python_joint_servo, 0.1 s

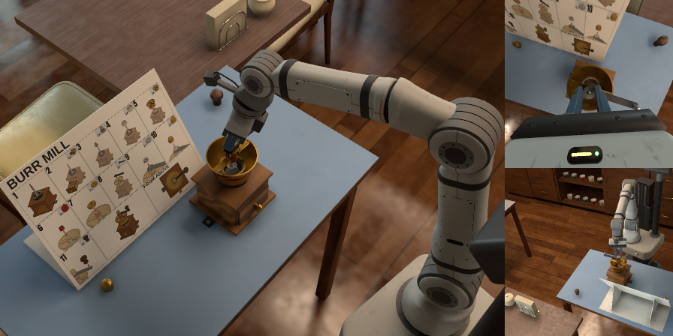R joints -19 7 97 5 59 -15, 546 184 228, 25 16 -95, 53 -84 0, 22. Torso joints 329. Camera -115 705 1245, 45 -40 -80, -65 -76 1
arm.servo_j([-0.332, 0.122, 1.688, 0.082, 1.035, -0.264])
arm.gripper.move(0.022)
torso.move(0.329)

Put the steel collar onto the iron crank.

arm.servo_j([-0.333, 0.124, 1.687, 0.080, 1.036, -0.263])
arm.gripper.move(0.038)
